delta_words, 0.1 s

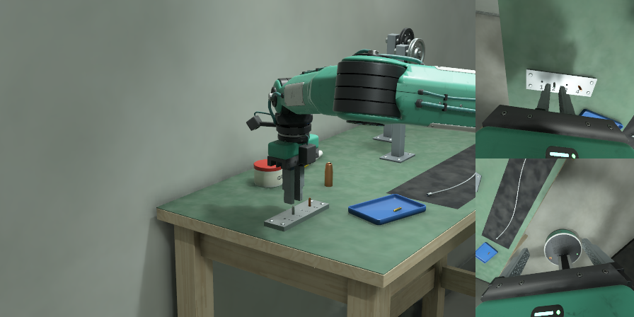R 763 288 1724, 0 100 0, 99 0 11, 110. L 106 549 1521, 0 100 -1, 66 1 75, 17. Camera 599, 0 29 96, 100 1 0

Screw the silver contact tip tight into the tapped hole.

R right 0 tipaway 0 L up 36 tipaway 0
